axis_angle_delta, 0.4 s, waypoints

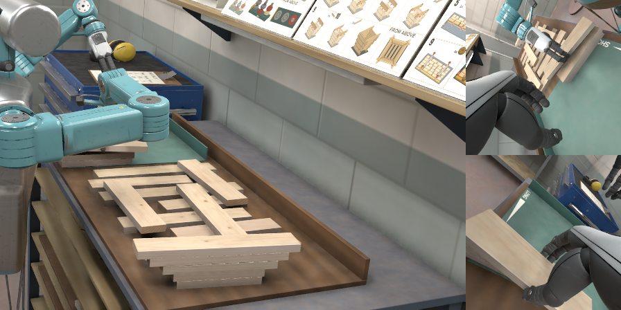R 400 205 84, 0 0 -100, 20 98 0, 51, tips 16 14 124, 21 80 125, 4 80 125. L 478 444 214, 34 0 -94, 0 100 0, 40, tips 15 -19 124, 21 -74 125, 4 -75 125. Base. Camera -123 -1660 696, 42 85 -31, 90 -42 10

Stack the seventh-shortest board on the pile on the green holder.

right position: -1.0 2.8 -0.9; rotation: 0.00 0.00 1.00 11.2; gripper: 3.7; thumb: 0.3 4.0 -1.2; index: -0.1 -2.7 -0.6; middle: 0.0 -1.6 -0.4
left position: 0.0 0.0 0.0; gripper: 4.0; thumb: 0.0 0.0 0.0; index: 0.0 0.0 0.0; middle: 0.0 0.0 0.0
base: 0.0 0.0 0.0
